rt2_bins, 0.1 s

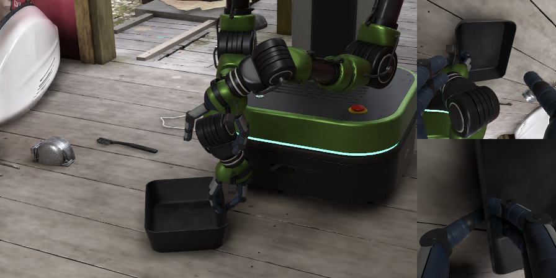R 403 -132 52, -4 -29 -96, 47 -85 24, 0, tips 0 -8 145, 12 7 146, -12 7 146. L 539 -88 302, -8 -34 -94, 45 -85 27, 92, tips 0 55 145, 12 -54 147, -12 -54 147. Camera 1766 519 939, -81 -41 -42, -44 90 -3

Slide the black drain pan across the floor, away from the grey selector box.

0 128 128 128 128 128 128 250 128 127 128 128 130 128 128 130 128 128 128 128 128 128 128 69 128 128 128 128 128 128 128 128 128
